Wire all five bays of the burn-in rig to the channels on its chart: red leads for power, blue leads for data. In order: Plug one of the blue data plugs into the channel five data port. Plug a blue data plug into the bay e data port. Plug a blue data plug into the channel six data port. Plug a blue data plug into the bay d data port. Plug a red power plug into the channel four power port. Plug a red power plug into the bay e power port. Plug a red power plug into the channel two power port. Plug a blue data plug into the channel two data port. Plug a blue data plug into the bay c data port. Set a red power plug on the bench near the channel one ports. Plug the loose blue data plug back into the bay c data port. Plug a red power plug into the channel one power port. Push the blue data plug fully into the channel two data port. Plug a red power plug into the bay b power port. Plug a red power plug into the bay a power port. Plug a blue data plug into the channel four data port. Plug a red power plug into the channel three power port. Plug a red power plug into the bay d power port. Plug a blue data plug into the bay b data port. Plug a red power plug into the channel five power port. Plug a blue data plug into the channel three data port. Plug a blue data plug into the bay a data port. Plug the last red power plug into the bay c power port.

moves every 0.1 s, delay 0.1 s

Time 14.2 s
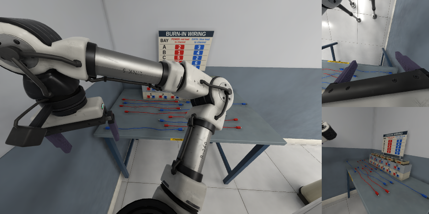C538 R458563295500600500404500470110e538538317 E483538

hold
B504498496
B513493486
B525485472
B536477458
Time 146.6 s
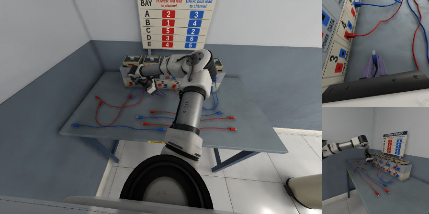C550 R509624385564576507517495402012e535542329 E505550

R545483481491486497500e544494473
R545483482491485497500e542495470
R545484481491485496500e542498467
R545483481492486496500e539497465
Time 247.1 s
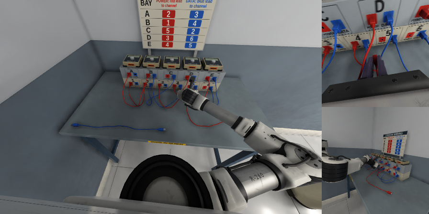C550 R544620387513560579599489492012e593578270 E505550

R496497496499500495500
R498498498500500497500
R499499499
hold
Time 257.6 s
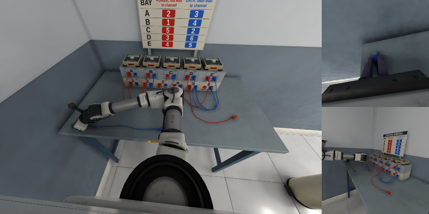C550 R382631331419559505506500600015e518585340 E505550

hold
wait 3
R503492502500502500500
R508482505500504500500
R519476509500507500500e520487498
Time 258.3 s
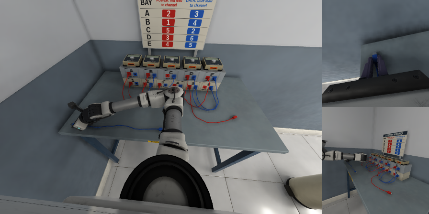C550 R383629332419559506508500600014e519585339 E505550

R530476515500510500500
R540480520500513500500
R546483523500515500500
R548487524500515500500
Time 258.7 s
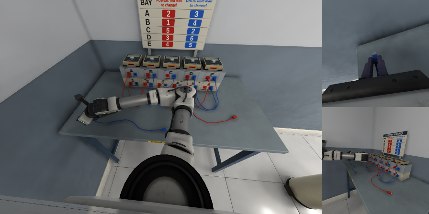C550 R396620338421559519523500597014e530582337 E505550

R548488525500515500500e540495483
R549489525500516499500
R549488525500516499500
R549488525500516500500
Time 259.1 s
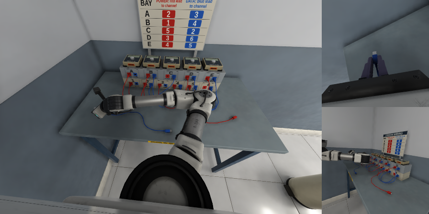C550 R417615349428559536545500590014e547581330 E505550

R549489525500515500500e534494477
R550489525500515500500
R549488525500516500500
R549488525500516500500
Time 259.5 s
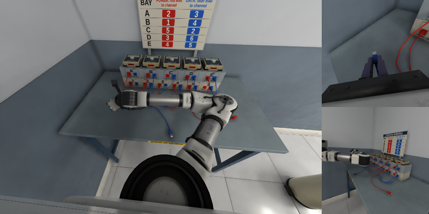C550 R437610359437559551563500578014e562579320 E505550

R549488525500516499500e526492476
R550489525500516499500e523491476
R550488525500516500500e519490477
R550489525500516500500
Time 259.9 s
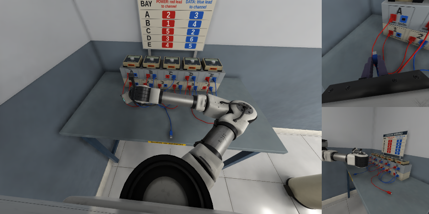C550 R458607369451559564579500561014e573578310 E505550

R550489526500516500500
R550488526500516500500
R550488525500516500500e512492483
R550488525500516499500e509489485
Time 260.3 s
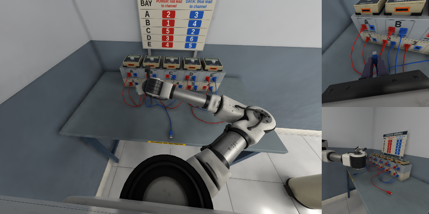C550 R479601380466559573591500541014e580576301 E505550

R550489525500516499500e509491486
R550493526500516500500e505497490
R548498527500517500500e504500494
R539514526500516500500e500508501
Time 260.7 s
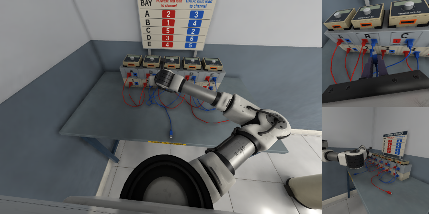C550 R500597390484560579598500519014e583572295 E505550

R527531524500513500500
R515545519500511500500
R508548513501510499500
R503545507500508499500e492526509
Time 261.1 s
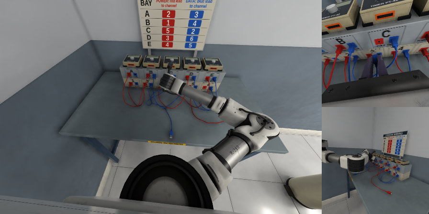C550 R510610400499560580600500501014e582579297 E505550

R501537505500506500500e493519507
R502524503500505500500
R501515501500503500500
R500507501
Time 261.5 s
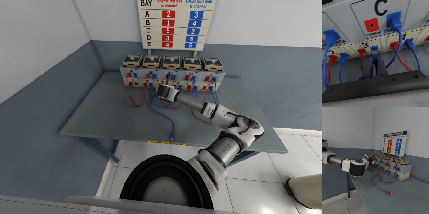C550 R511624402507559580600500492014e579588300 E505550

hold
R500500500
hold
hold
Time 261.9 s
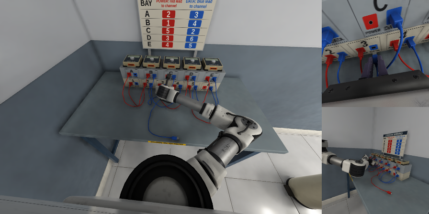C550 R511625402507560580600500492014e579589300 E505550

hold
hold
R500500506
R501499511
R501499512
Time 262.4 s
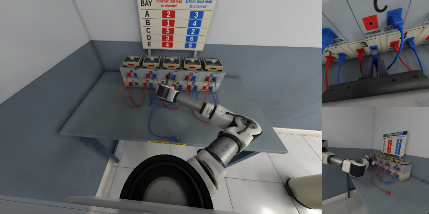C550 R511625403507560580600500492014e579589301 E505550

R501500510
R500500510
R501500510
R501500510
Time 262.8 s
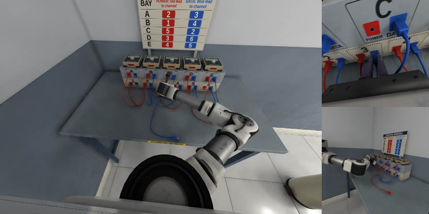C550 R512625408507560580600500492014e577589303 E505550

R501500510
R501500509
hold
hold
R501500502
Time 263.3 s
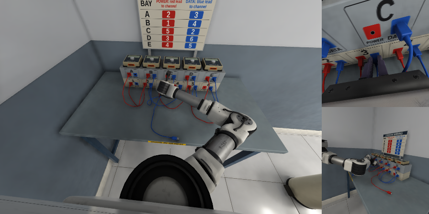C550 R512625409507560579600500492014e576589304 E505550

R500500499
R500500498
hold
hold
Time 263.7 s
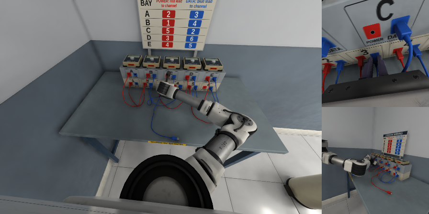C550 R512625409507559580600500492014e577589303 E505550

R500500500
hold
hold
hold
R500500499500500500515
R500500499500500500514
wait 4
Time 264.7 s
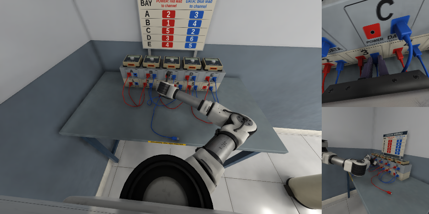C550 R512625409507559580600500492024e577589303 E505550

R500498498
R499492491500501500500
R498485481
R497479471499502500500
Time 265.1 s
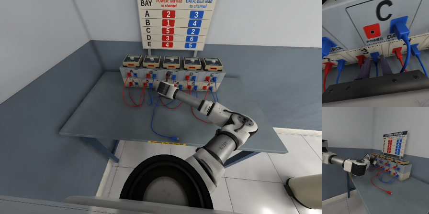C550 R512624407507560580600500491028e577589303 E505550

R498474464499503499500
R497471459498505499500e507481493
R497472456498507499500e506479495
R499477454497511499500
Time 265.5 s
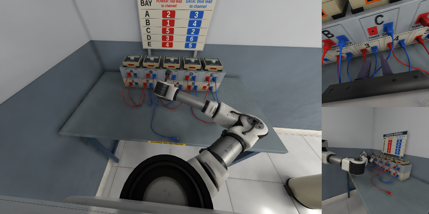C550 R511614393511561579599499487028e580584299 E505550

R502487455495516499500
R503496460494518499500e491480515
R503503465494519499500e489469517
R505506468494519499500e486469517
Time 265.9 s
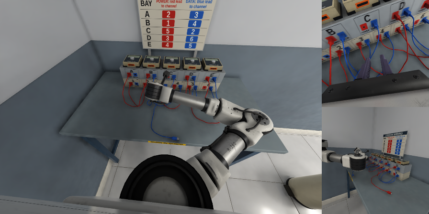C550 R511607375526565572595497468028e580577301 E505550

R505507470494519499500e487473516
R506508470494519499500e484471515
R506507470494519500500e484468512
R505507470494519501500e486469509
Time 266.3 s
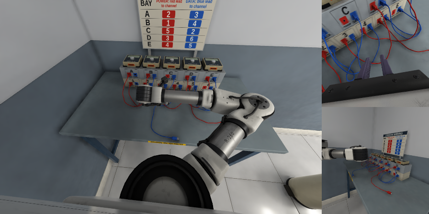C550 R513610362545569557583492445028e574564307 E505550

R505507470494519501500e486470507
R505508470494519501500e487470505
R505508470494519502500e487470502
R505507470494519503500e488470499
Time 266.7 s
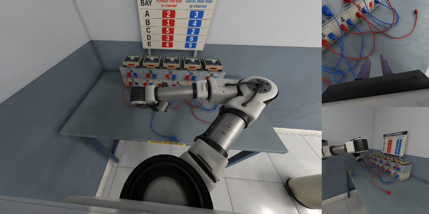C550 R515613349557573538566488426028e569551310 E505550

R505507470494519503500e490477498
R505507470495520503500e497490498
R505508470495519503500
R506507471495519503500e506503496
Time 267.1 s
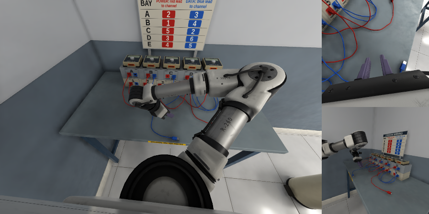C550 R518616337561577516544484412028e566542310 E505550

R505507471495519504500e504494492
R505507471496519504500e504489489
R505508471496519504500
R505509471496519504500
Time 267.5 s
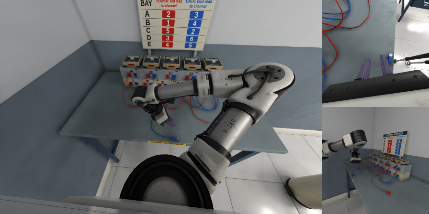C550 R520619324559581495519480404028e568541306 E505550

R505510473497517504500
R504510478498515504500
R502511484498511503500
R501510491499507502500
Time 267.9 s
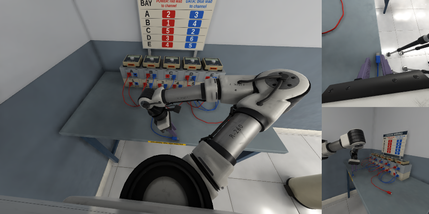C550 R521623313551583478496476403028e573543301 E505550

R501508496499504501500
hold
R500502500
hold
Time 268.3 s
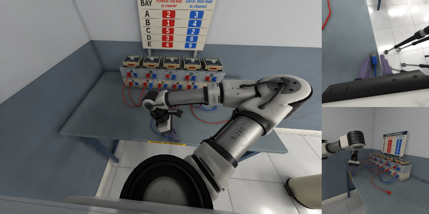C550 R522626311547584473490474404028e574545300 E505550

hold
hold
R500505500
R499510500500501500500
R499512500
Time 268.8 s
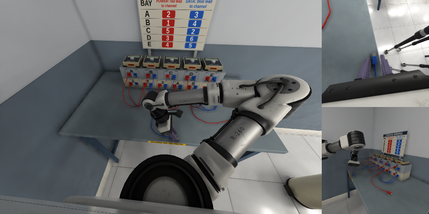C550 R522627311547584473490474404028e574546301 E505550

R499511500
R500508500
R500505500
hold
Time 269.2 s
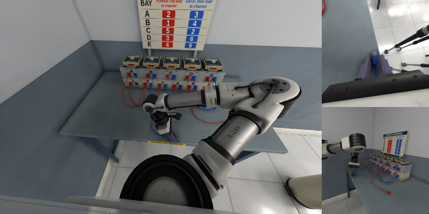C550 R522631311547584472489474404028e574548303 E505550

R500502500500500500472
hold
hold
hold
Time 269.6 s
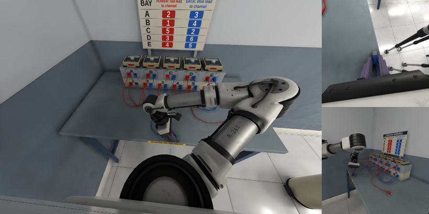C550 R522631311547584473489475404015e574548303 E505550

hold
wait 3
R498491502500498500500
R495481506501496500500
R489475516502492500500
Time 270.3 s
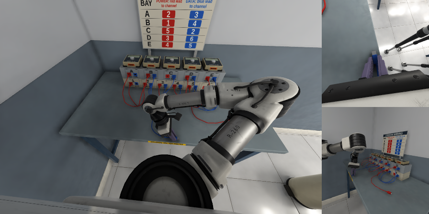C550 R521630311548584473490475404014e573548303 E505550

R483475525502487499500e484490515
R478479532502483499500
R475483536503482500500
R474486538503482500500
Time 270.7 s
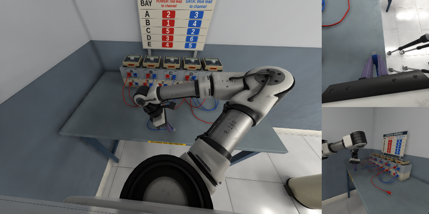C550 R515621320552584484506477403014e567543308 E505550

R474487538503481500500
R473489538503481500500
R473490538504481501500
R474491538504481501500
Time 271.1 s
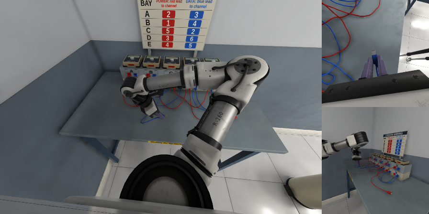C550 R504615336554584501532481407014e557541316 E505550

R474491538503481501500
R473491538503481501500e484503512
R473492538503481502500
R474492538503481502500
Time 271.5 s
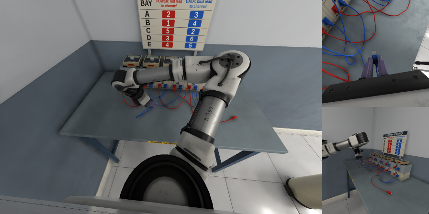C550 R493611352550585519556485419014e549541322 E505550

R474492538503481502500
R473493538503481502500
R473494538503481502500
R473495537503481503500
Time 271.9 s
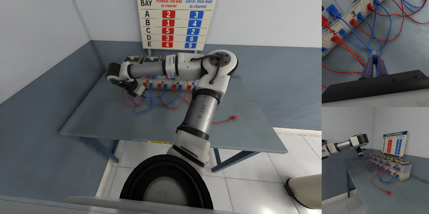C550 R482608368540585534576489436014e544542325 E505550

R474495537502481503500
R474495538502481503500
R474496539502481503500
R473498539502481503500
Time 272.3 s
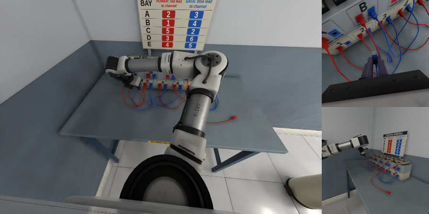C550 R471606384526585545591493459014e540544328 E505550

R475499539502482503500
R479500536502484503500
R485501531501487503500
R492502522501492502500
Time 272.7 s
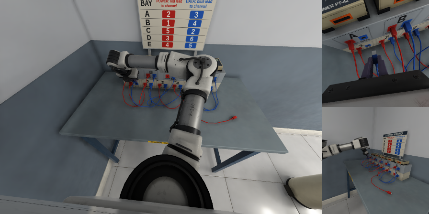C550 R461605400511585552599498483014e536548331 E505550

R497502514501496501500
hold
R500501503
hold
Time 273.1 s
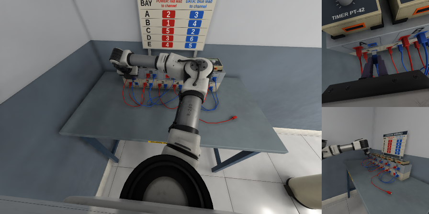C550 R458606406505585553600499491014e534551333 E505550

hold
hold
R501500505
R501500511
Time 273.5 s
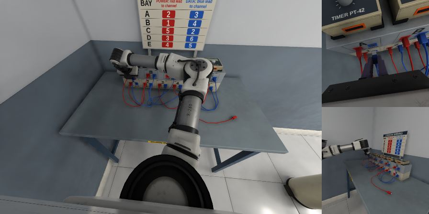C550 R458606407505584553600499491014e534551333 E505550

R501500513
R500500511500499500500
R501500510
R501501510
